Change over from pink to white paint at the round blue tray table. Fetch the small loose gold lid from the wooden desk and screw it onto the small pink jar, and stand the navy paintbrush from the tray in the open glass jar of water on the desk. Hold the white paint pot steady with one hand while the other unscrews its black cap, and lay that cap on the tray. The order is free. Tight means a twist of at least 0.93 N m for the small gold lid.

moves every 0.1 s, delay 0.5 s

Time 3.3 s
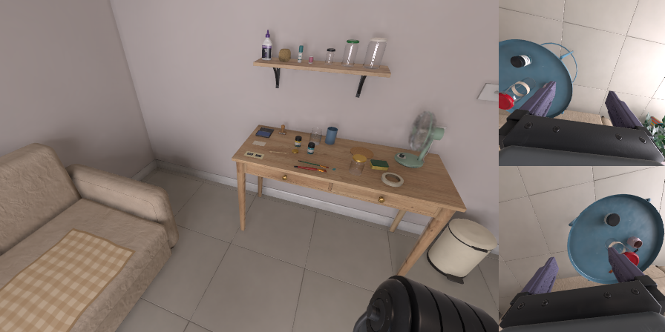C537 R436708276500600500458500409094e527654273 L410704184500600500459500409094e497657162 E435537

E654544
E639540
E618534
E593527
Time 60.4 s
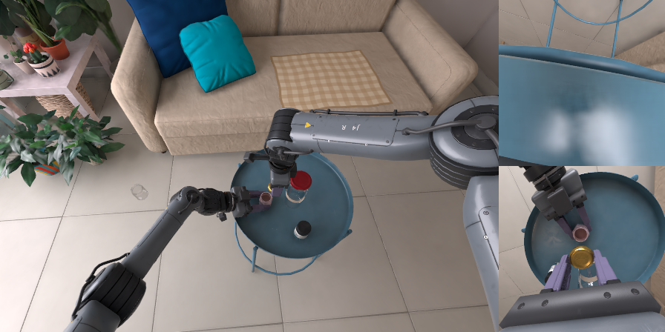C558 R518663336500600500503500600044e568554296 L513692337587544522476500597043e430627259 E494558

R487527502e486523503
R490528501501500500500e490527502
R495525500e494522499
R499519500e496515500
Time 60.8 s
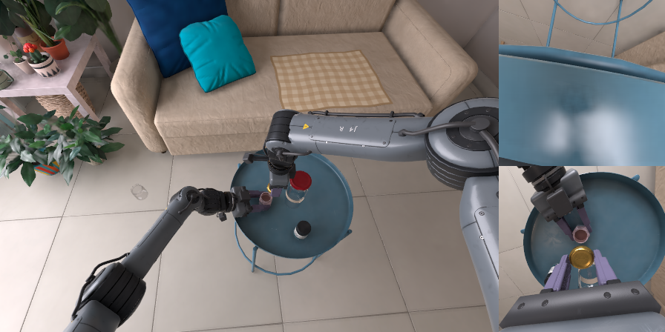C558 R517664336499600500503500600044e567555296 L513692337587544522476500597043e430627258 E494558

R500513500
R500506500
hold
hold
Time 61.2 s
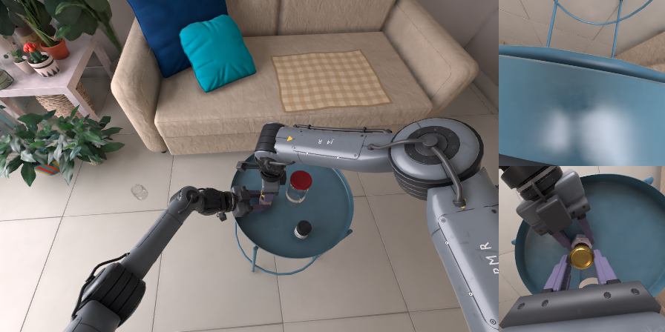C558 R512676336500600500503500600044e561565297 L512692337587544522476500597043e430627258 E494558

R500501501
R500502501
R500504500499500500500
R500506500
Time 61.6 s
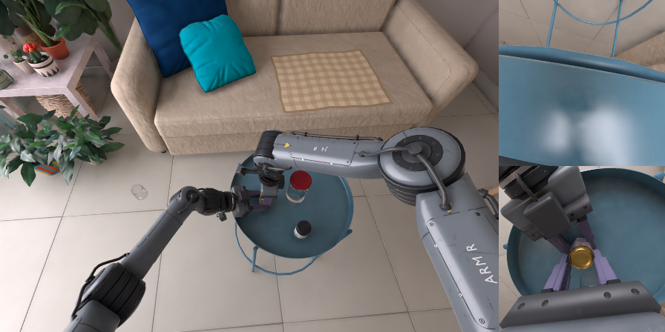C558 R512681336501600500503500600044e560569297 L513692337587544522476500597043e430627258 E494558

R500507500
R500507499501500500500
hold
hold
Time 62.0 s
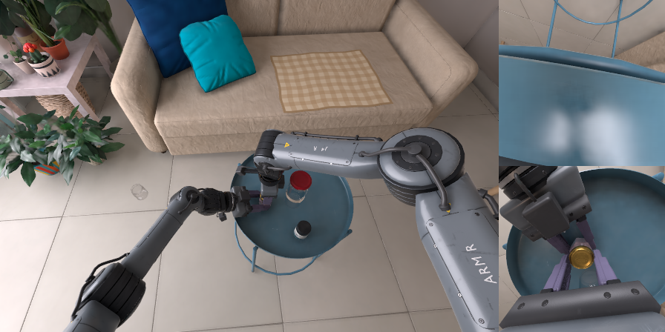C558 R512681337500600500503500600044e560570297 L513692337587544522476500597043e430627258 E494558

R500503499
R500501499
hold
hold
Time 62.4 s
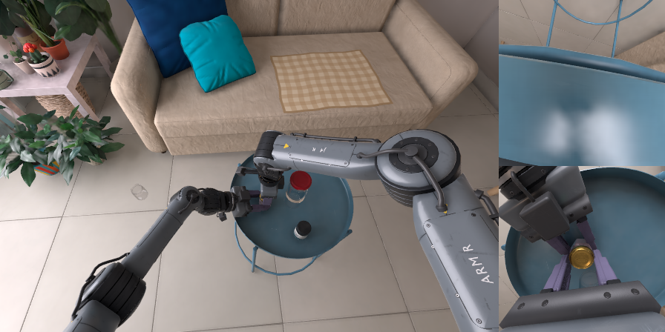C558 R512682337500600500503500600044e559571297 L513692337587544522476500597043e430627258 E494558

R500502499
R500504499
hold
R500505498
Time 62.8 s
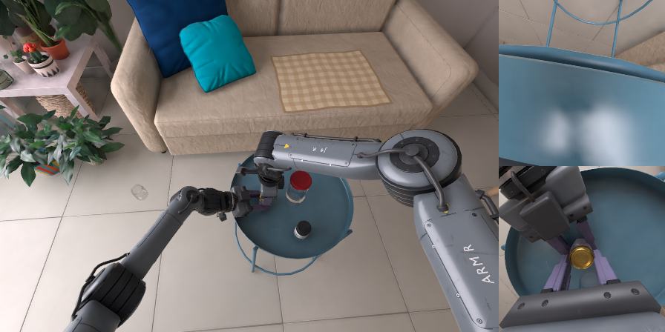C558 R512682337500600500503500600044e559570297 L513692337587544522476500597043e430627258 E494558

hold
hold
R500504499500509500500
R500503499500520500500
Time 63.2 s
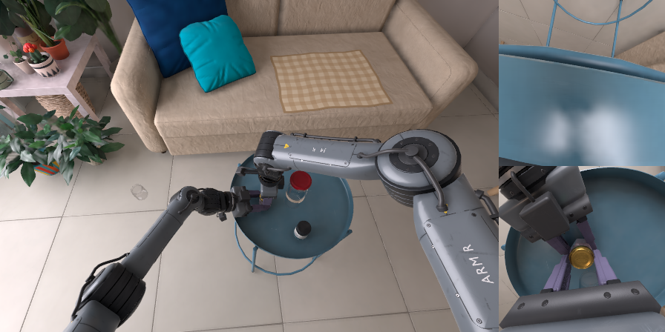C558 R512682337500600500503500600044e559571297 L513692337587544522476500597043e430627258 E494558

R500503500500531500500
R500503500500538500500
R500503500500542500500
R500503500500543500500
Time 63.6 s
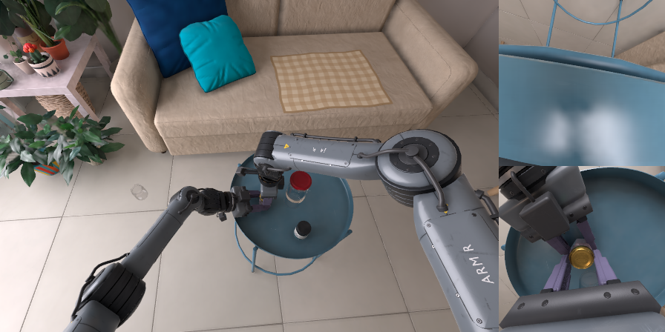C558 R512682337500600500505500600044e559571297 L513692337587544522476500597043e430627258 E494558

R501503500500543500500
R501503500500543500500
R501502500500543500500
R501502500500544500500
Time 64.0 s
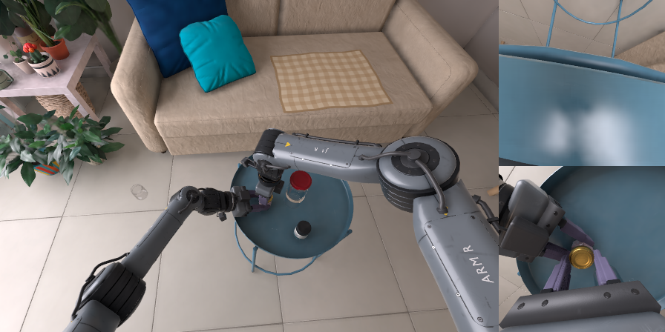C558 R512683336500600500552500586044e561574297 L513692337587544522476500597043e430627259 E494558

R501502500500544500500
R501502501500542500500
R502502502500529499500
L500500502500496500500
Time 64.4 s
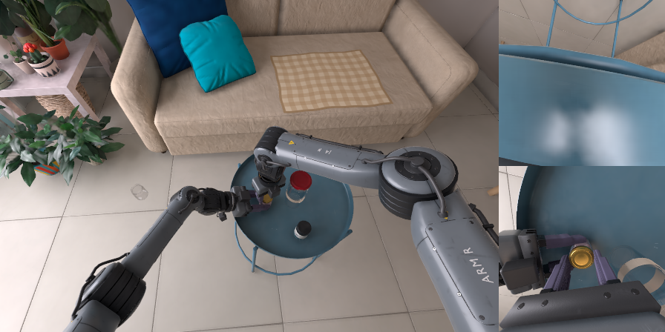C558 R512683336500600499593500537044e563580296 L513692337587544522476500597043e430627259 E494558

R501502502501508500500
hold
hold
R501501501500504500500
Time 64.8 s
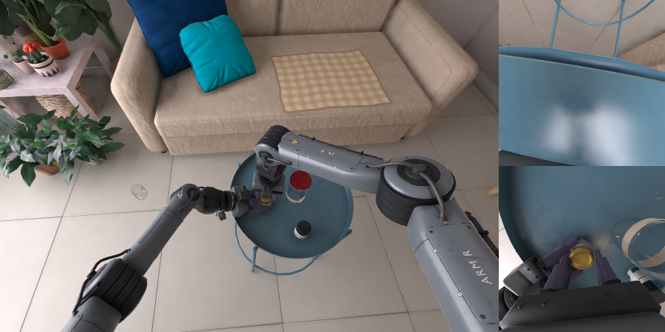C558 R512683336500600499598500482045e565584295 L513692336588544518480500598043e431625260 E494558

R501500501500502500511 L500500503500495500523
hold
hold
hold
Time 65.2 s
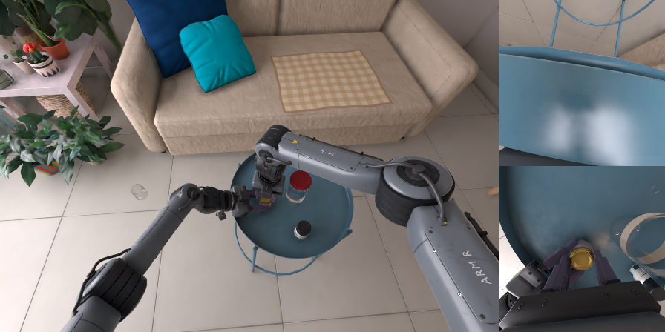C558 R512683336500600499598500479044e564585295 L512692336588544518480500598043e430625260 E494558

hold
hold
L500501500
hold
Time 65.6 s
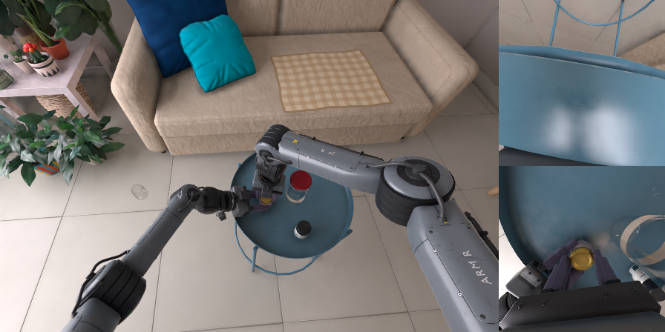C558 R512683336500600499598500480044e565585295 L513692336587545519478500598043e430626260 E494558

hold
hold
R500493500 L495498499
R500484499 L490495497
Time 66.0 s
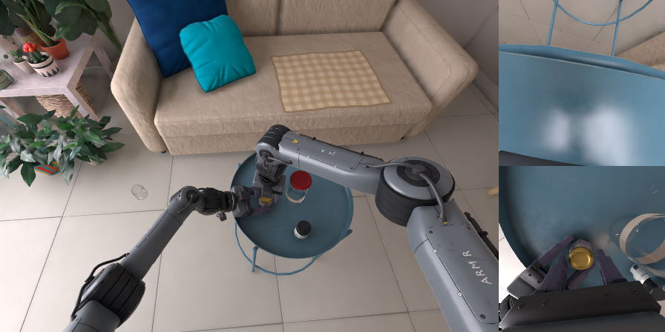C558 R512683336500600499597500477055e565585295 L513692337587544522476500597066e429627258 E494558

R501475499 L483490496
R502469499500502500500e510476503 L478486494
R505466496500516500500e510466505 L478480493
R509465494500530500500e514461503 L483477491
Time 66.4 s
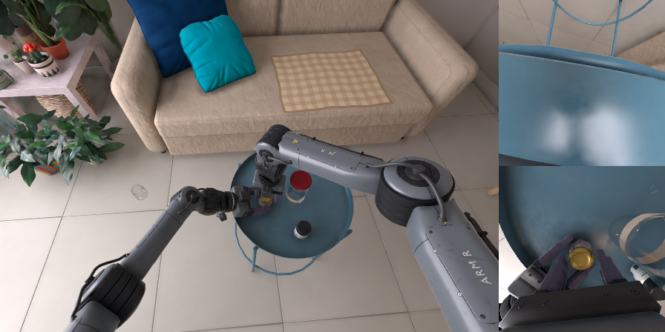C558 R512683336500600499597500477055e565585295 L512692337587544522475500597066e429627258 E494558

R513466492500536499500e515461500 L497472490503498502500
R514467490499537499500e513463497 L510469488505496504500
R514469489499537500500e514468496 L520467484506494504500
R514472489499537500500e516470494 L524468481505493503500
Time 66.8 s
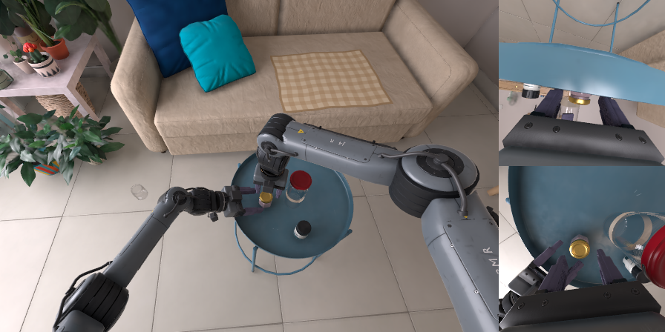C558 R513673336500600500597500476055e568578296 L506687335587545522475500597066e421629254 E494558

R513476489500537500500e513475494 L527472477504492501500
R513479489500537499500e515481493 L528479473504491500503
R513482488499537500500e514488494 L528489469502490498500
R513488488500537500500e515488493 L526502465500489497500
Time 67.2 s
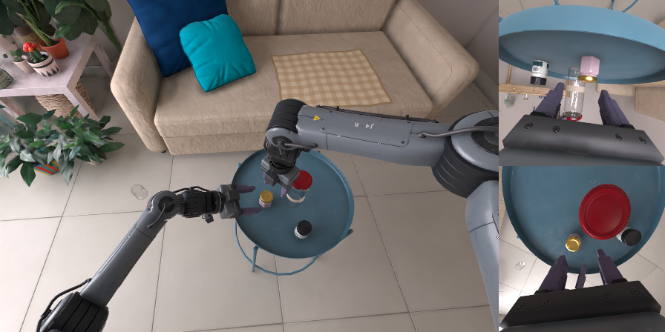C558 R518655332500600500568500426055e575560296 L504673330584547528471494595066e412632246 E494558

R512493488500537499500e514492494 L522513465499489496500
R512497488500537500500e513498495 L519521466497489494503
R512502487500537500500e515497494 L514525470496489494500
R512506487500537500500e513500495 L511526475495490494500
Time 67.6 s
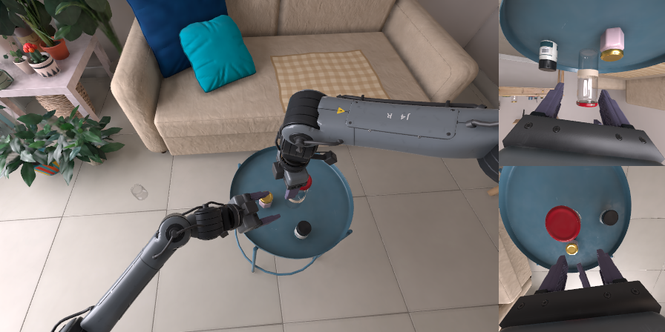C558 R523646328501600500524500403055e582550293 L515663321579547540461488591066e412639234 E494558

R511510488500537500500e515507496 L510523486497493496500
R511514487500537500500 L510519497
R511518487500537500500 L509514503500500500500
R511521487501536500500 L506509505
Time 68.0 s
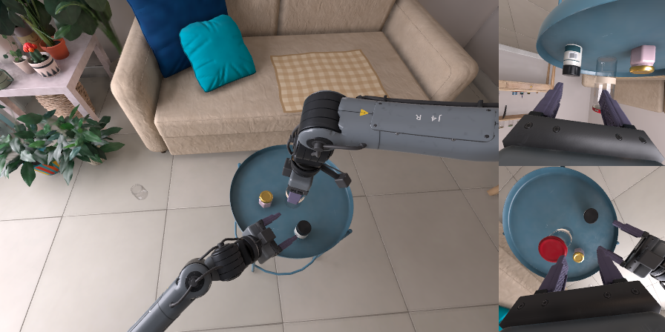C558 R529642322501600500467500406055e589547290 L525667305574543552445493583069e418647216 E494558

R511524486501537500500e514517496 L503505503
R511525485500536501500e513516495
R509522487500529501500e510518496
R507516491500522500500e508517497
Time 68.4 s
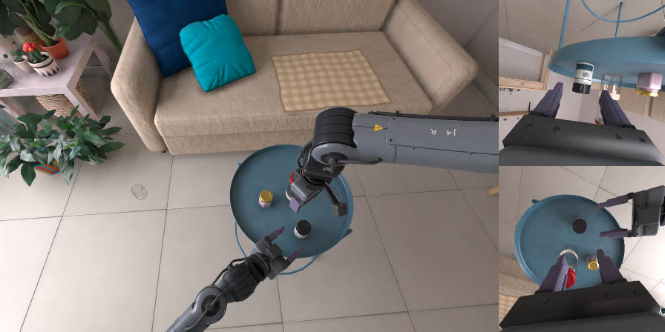C558 R534647316501600500421500439055e595549289 L529678298570542558437500577069e424649206 E494558

R503508496500512500500e505510498
hold
hold
L500500500
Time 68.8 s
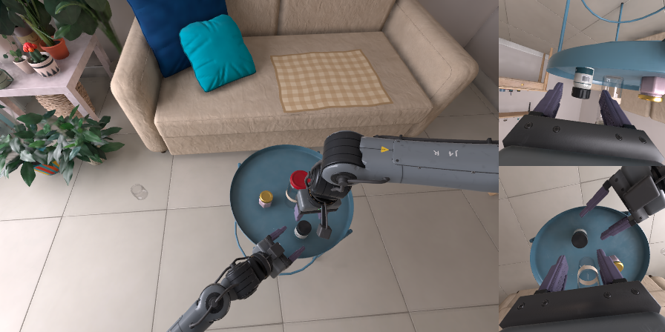C558 R539657310500600500400500490055e601557287 L531680300571542557437500578069e426649207 E494558

R500500499500500500500
hold
L502502502
L506506506
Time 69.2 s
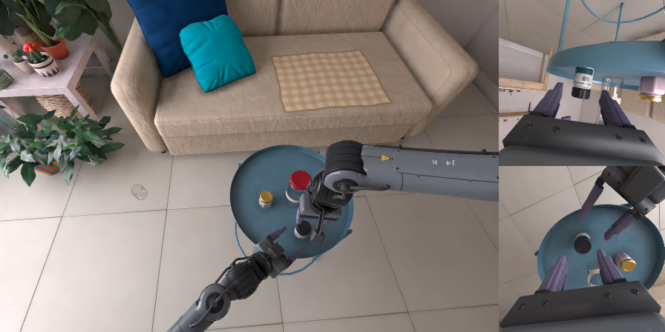C558 R541661308500600500401500511055e604562286 L531680300571542557437500578069e426649207 E494558

L510509509
L513512512
L514513512
L513511511
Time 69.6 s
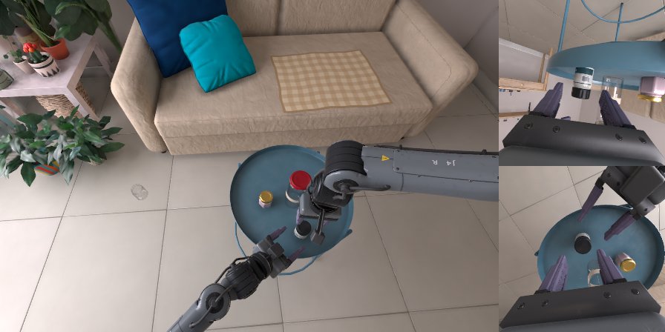C558 R541661307500600500401500511055e604562286 L531681300571542557437500578069e426649207 E494558

L511509509
L509507508
L507506506
L506504505
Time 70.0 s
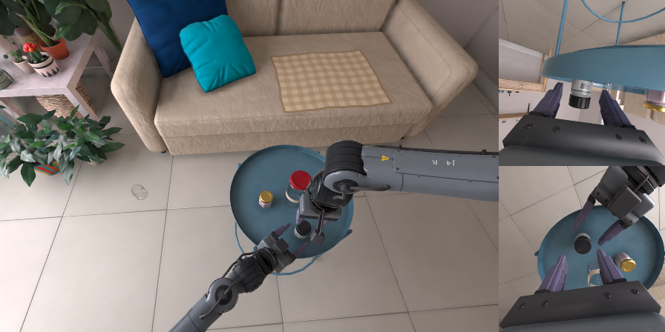C558 R541661307500600500401500511055e604562286 L536685304571542557437500578069e430650211 E494558

L504502503
hold
hold
hold
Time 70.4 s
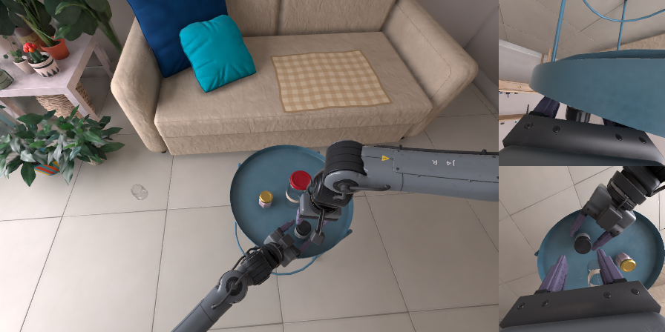C558 R541661307500600500401500511055e604562286 L540688308571542557437500578069e436649216 E494558

L499500500500499501460
L500500501500500501460
L501500500500500500460
L500500500500500500460
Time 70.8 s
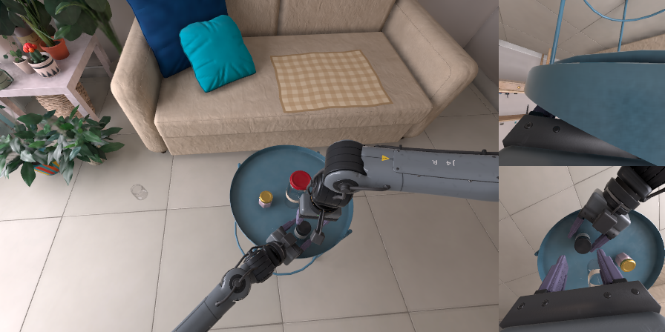C558 R541661307500600500401500511055e604562286 L542690309571542557437500578069e438649217 E494558

L500500500500500500460
L500500500500500500490
L500500500500500500490
L500500500500500500490
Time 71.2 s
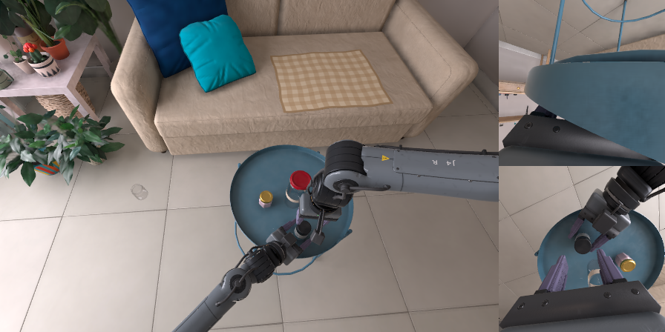C558 R541661307500600500401500511055e604562286 L542690309570542557437500578059e438649217 E494558

hold
hold
hold
hold
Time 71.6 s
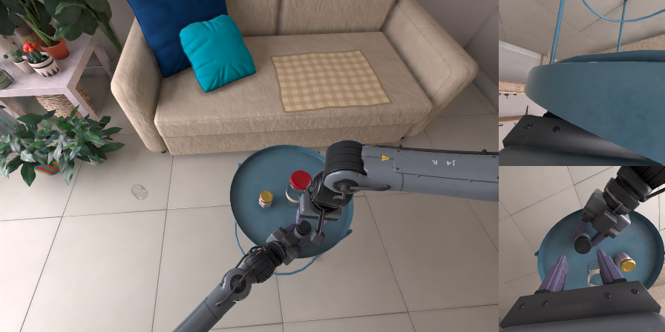C558 R541661307500600500401500511055e604562286 L542690309570542557437500577044e439649217 E494558

R499509501500503500500e501516500
R499518501500506500500e504538497
R499525500500509500500e506555492
R499528500500511500500e503561488
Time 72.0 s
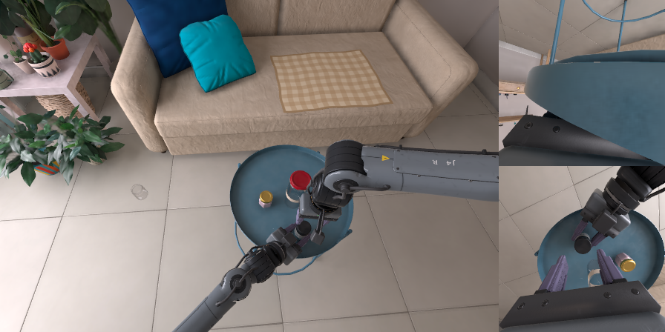C558 R541661307500600500401500511055e604562286 L542690309570542557437500577044e439649217 E494558

R500528500500507500500 L500500500
R500523500e497513498
R500516501e497502501
R500512500
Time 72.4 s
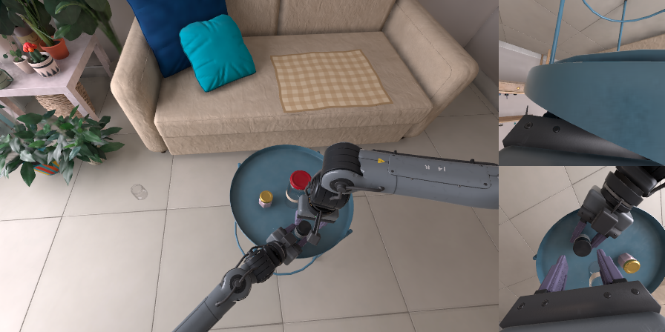C558 R541666308500600500402500517055e605570285 L542690309570542557437500577044e438649217 E494558

R500507500
hold
R500500500
R500500500500501500460
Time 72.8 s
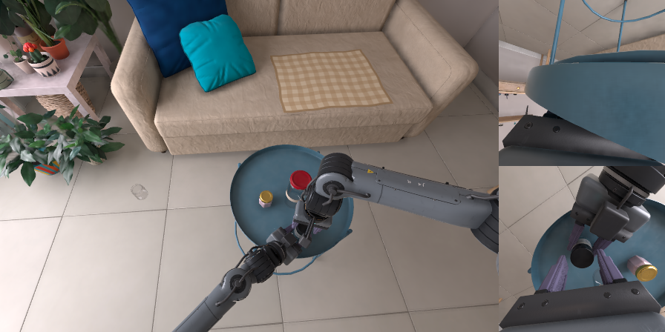C558 R540678308500600500403500526055e605587282 L542690309570542557437500577044e439649217 E494558

R500500500500501500460
R500499500500500500460
hold
R500500500
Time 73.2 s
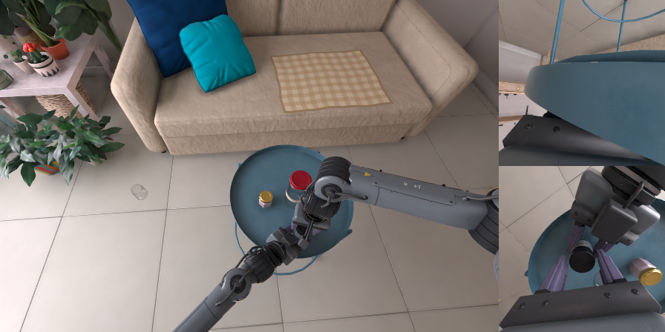C558 R540680308500600500403500525055e604588282 L542690309570542557437500577044e439649217 E494558

R500500500500500500460
R500500500500500500490
R500500500500500500490
R500500500500500500490
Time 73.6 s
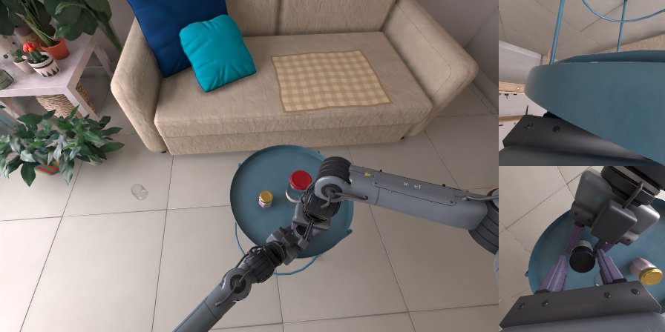C558 R541680308500600500403500526055e604588282 L542690309570542557437500577044e439649217 E494558

hold
hold
hold
hold
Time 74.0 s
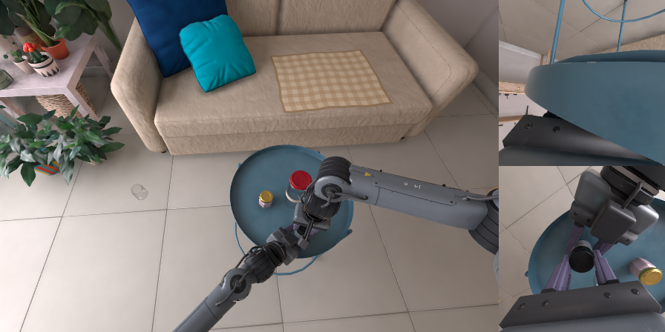C558 R540680308500600500403500526042e604588282 L542690309570542557437500577044e439649217 E494558

R500500500500489500500
R500500500500477500500e498494503
R501500499500463499500e497485506
R501500499500452499500
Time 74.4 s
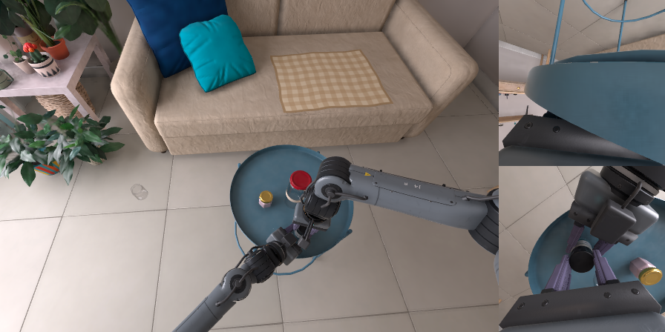C558 R540680308500600500403500526042e604588282 L542690309570542557437500577044e439649217 E494558

R501500499500448500500e498488504
R500500500500449500500
R500500500500450500500
R500500500500451500500
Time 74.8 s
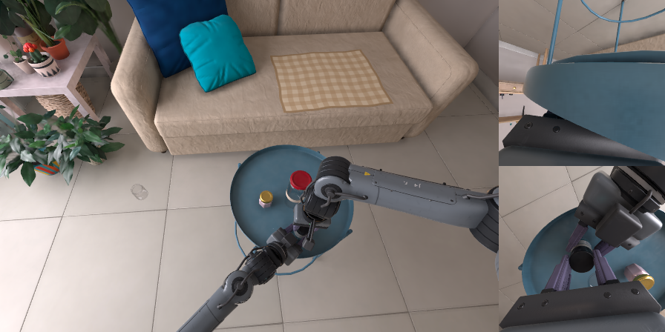C558 R540680308500600500400500506042e604587283 L542690310568542560434499575044e439649216 E494558

R500500500500451500500e497489504
R500500500500451500500
R500500499500451500500
R500500499500451500500
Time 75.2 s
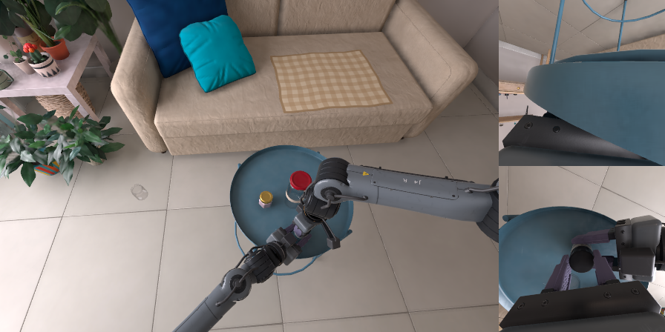C558 R540680308500600500425500434042e603582284 L542690309570542557437500578044e439649217 E494558

R500500499500451500500
R500500500500451500500
R500500500500451500500
R500500500500451500500
